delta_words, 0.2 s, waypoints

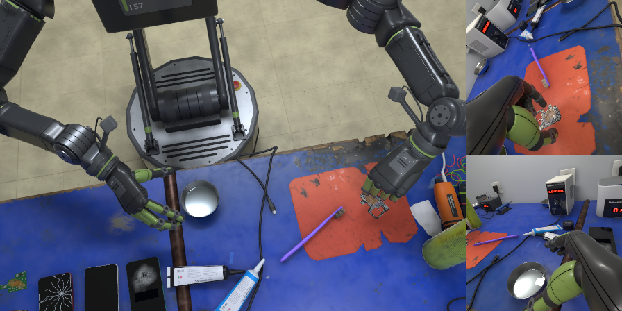R -168 863 285, 76 64 11, 25 -13 -96, 96, tips 15 -12 123, 21 106 124, 4 106 125, -13 107 122, -28 104 102. L 267 889 311, 2 100 0, 78 -2 63, 24, tips 15 -20 124, 15 -74 125, 6 -44 75, -10 -40 66, -21 -39 60. Camera 938, -4 92 40, 100 5 0

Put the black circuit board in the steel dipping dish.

R right 3 down 4 away 1 tipaway 0t500500500 L right 1 down 6 near 3 tipaway 0 open 1t500500500i499500500m500500501r499500500l500500500
